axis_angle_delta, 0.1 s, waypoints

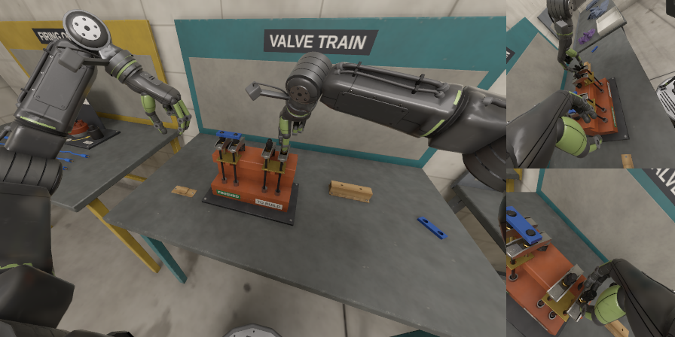R 553 16 266, -2 0 -100, 99 11 -2, 26, tips 15 26 124, 23 68 126, 6 68 125, -10 41 64, -22 40 58. L 470 317 323, 0 1 -100, -25 97 1, 28, tips 15 -25 124, 24 -68 125, 6 -69 125, -10 -40 66, -21 -39 59. Base. Camera 107 20 535, 75 15 -64, 20 -98 0

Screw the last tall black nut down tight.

right position: -1.1 1.0 0.0; rotation: -0.07 -0.06 1.00 0.1; gripper: 2.7; thumb: 0.0 0.0 0.0; index: 0.0 0.0 0.0; middle: 0.0 0.0 0.0; ring: 0.0 0.0 0.1; little: 0.0 0.0 0.1
left position: 0.0 -0.1 0.0; rotation: 0.02 0.00 -1.00 1.0; gripper: 2.8; thumb: 0.0 0.1 0.0; middle: 0.0 0.0 0.0; ring: 0.0 0.0 -0.1; little: -0.1 0.0 0.0
base: 0.0 0.0 0.0
